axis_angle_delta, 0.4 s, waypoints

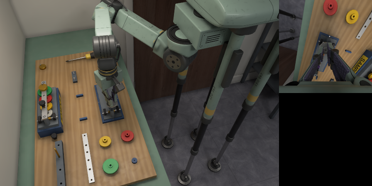R 543 78 112, 0 0 -100, 96 30 0, 10. Base. Camera 634 658 791, -22 -63 -74, -95 33 1

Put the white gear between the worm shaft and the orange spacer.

position: 0.5 -2.5 0.0; rotation: -0.99 -0.04 0.12 0.3; gripper: 0.0
base: 0.0 0.0 0.0
